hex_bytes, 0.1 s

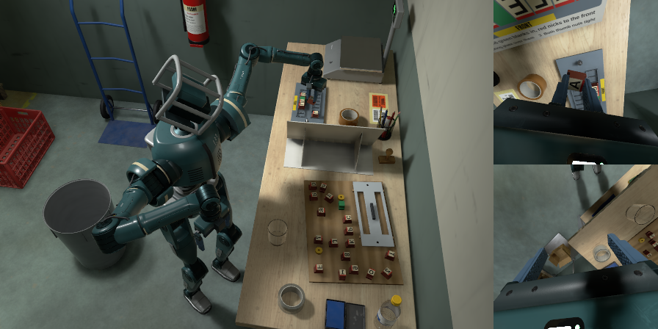R -139 1214 731, 0 100 0, 64 0 76, 110. L 278 1356 1566, 0 100 -1, -81 0 58, 25. Base. Camera 1560, -2 76 65, 100 3 0

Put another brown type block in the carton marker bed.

8008008008008008000007788888C8803801744FFF800800800
